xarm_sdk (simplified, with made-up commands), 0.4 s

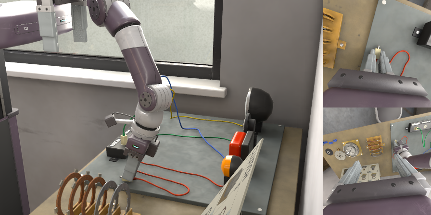R 356 -237 393, 0 0 -100, 0 100 0, 94. L 407 -81 22, -32 -4 -95, -11 99 0, 14. Base. Camera 801 -902 531, -33 88 -34, 94 34 -1
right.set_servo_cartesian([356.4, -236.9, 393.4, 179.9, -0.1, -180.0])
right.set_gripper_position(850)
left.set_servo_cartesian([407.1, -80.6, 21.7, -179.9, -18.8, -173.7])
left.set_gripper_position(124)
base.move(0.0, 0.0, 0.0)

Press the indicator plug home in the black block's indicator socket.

right.set_servo_cartesian([356.5, -236.7, 393.4, 180.0, 0.0, -180.0])
left.set_servo_cartesian([406.2, -80.2, 64.8, -181.6, -9.8, -175.0])
left.set_gripper_position(0)
